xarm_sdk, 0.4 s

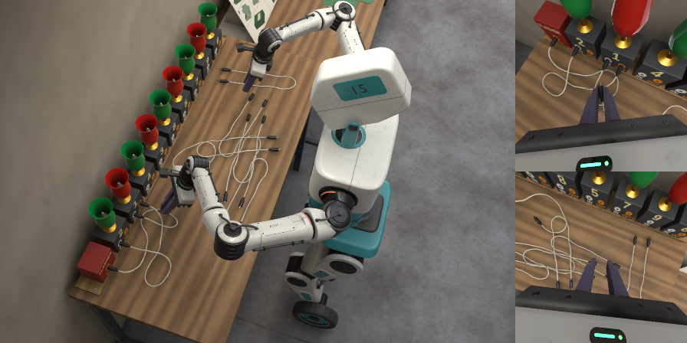R 466 -273 177, 28 5 -96, 18 -98 0, 26. L 582 255 107, 40 25 -88, 53 -85 0, 12. Base. Camera 103 968 1804, 12 -48 -87, -96 -29 3
right.set_servo_cartesian([466.0, -272.7, 177.5, 180.0, -16.3, 10.2])
right.set_gripper_position(174)
left.set_servo_cartesian([581.8, 254.7, 107.0, -180.0, -28.3, 32.3])
left.set_gripper_position(81)
base.move(0.0, 0.0, 0.0)

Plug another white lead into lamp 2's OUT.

right.set_servo_cartesian([466.3, -272.8, 177.8, 179.9, -16.3, 10.2])
left.set_servo_cartesian([616.4, 330.7, 85.5, -179.5, -28.2, 7.2])
left.set_gripper_position(1)
